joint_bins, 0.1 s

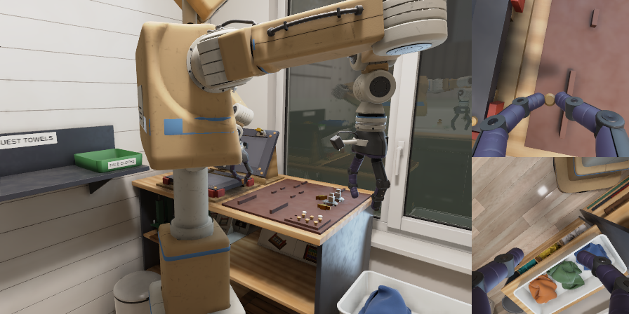R joints 104 54 -103 122 -84 5 78, 323 -331 1092, 0 0 -100, 17 99 0, 61, tips 0 -39 146, 0 38 147. L joints 86 43 -125 128 -75 -44 -50, 300 363 960, 28 25 -93, 68 -74 1, 10, tips 0 13 146, 0 -14 147. Torso joints 664. Base. Camera -159 -851 1310, 33 93 -19, 94 -33 0

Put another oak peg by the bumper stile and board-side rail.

128 128 128 128 128 127 128 123 128 128 128 128 128 128 125 137 124 132 125 127 148 0 128 128 128 128 128 128 129 128 128 128
